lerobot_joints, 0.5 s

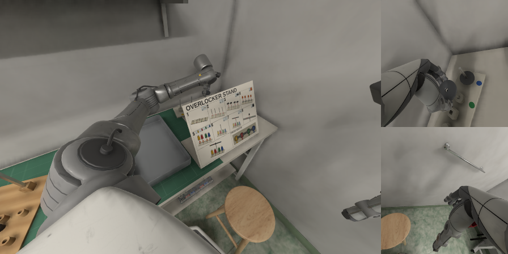R joints 133 59 -93 134 -68 102 -31, 349 -161 323, 0 0 -100, 54 -84 0, 104, tips 9 -10 133, 25 112 135, 7 113 135, -11 113 131. L joints 53 55 -39 79 43 -77 51, 790 455 124, 0 0 -100, -92 -40 0, 50, tips 13 -17 134, 26 -84 136, 7 -82 135, -11 -46 60. Torso joints 651. Base. Camera 120 52 553, 56 45 -70, 62 -78 0
{"right_j1.pos": 133.3, "right_j2.pos": 59.3, "right_j3.pos": -92.8, "right_j4.pos": 134.0, "right_j5.pos": -68.3, "right_j6.pos": 101.8, "right_j7.pos": -31.1, "right_grip.pos": 100, "right_thumb_x.pos": 8.8, "right_thumb_y.pos": -10.0, "right_thumb_z.pos": 133.1, "right_index_x.pos": 24.9, "right_index_y.pos": 112.3, "right_index_z.pos": 134.9, "right_middle_x.pos": 6.5, "right_middle_y.pos": 112.7, "right_middle_z.pos": 135.3, "right_ring_x.pos": -11.4, "right_ring_y.pos": 113.1, "right_ring_z.pos": 131.3, "left_j1.pos": 53.4, "left_j2.pos": 54.6, "left_j3.pos": -38.6, "left_j4.pos": 79.4, "left_j5.pos": 42.8, "left_j6.pos": -76.8, "left_j7.pos": 51.2, "left_grip.pos": 48, "left_thumb_x.pos": 13.1, "left_thumb_y.pos": -16.8, "left_thumb_z.pos": 133.7, "left_index_x.pos": 25.8, "left_index_y.pos": -83.7, "left_index_z.pos": 135.7, "left_middle_x.pos": 7.2, "left_middle_y.pos": -81.5, "left_middle_z.pos": 135.2, "left_ring_x.pos": -10.9, "left_ring_y.pos": -46.2, "left_ring_z.pos": 60.1, "t1.pos": 650.5, "forward.pos": 0.0, "left.pos": 0.0, "turn_left.pos": 0.0}

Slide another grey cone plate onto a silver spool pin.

{"right_j1.pos": 133.3, "right_j2.pos": 59.3, "right_j3.pos": -92.8, "right_j4.pos": 134.0, "right_j5.pos": -68.3, "right_j6.pos": 101.8, "right_j7.pos": -31.0, "right_grip.pos": 100, "right_thumb_x.pos": 8.8, "right_thumb_y.pos": -9.9, "right_thumb_z.pos": 133.1, "right_index_x.pos": 24.9, "right_index_y.pos": 112.2, "right_index_z.pos": 134.9, "right_middle_x.pos": 6.5, "right_middle_y.pos": 112.7, "right_middle_z.pos": 135.4, "right_ring_x.pos": -11.4, "right_ring_y.pos": 113.0, "right_ring_z.pos": 131.4, "left_j1.pos": 52.5, "left_j2.pos": 54.2, "left_j3.pos": -38.8, "left_j4.pos": 79.2, "left_j5.pos": 42.1, "left_j6.pos": -75.8, "left_j7.pos": 51.5, "left_grip.pos": 34, "left_thumb_x.pos": 11.1, "left_thumb_y.pos": -32.7, "left_thumb_z.pos": 131.7, "left_index_x.pos": 25.0, "left_index_y.pos": -77.8, "left_index_z.pos": 134.5, "left_middle_x.pos": 7.6, "left_middle_y.pos": -73.5, "left_middle_z.pos": 133.2, "left_ring_x.pos": -10.8, "left_ring_y.pos": -45.5, "left_ring_z.pos": 60.6, "t1.pos": 650.6, "forward.pos": 0.1, "left.pos": 0.0, "turn_left.pos": 0.0}
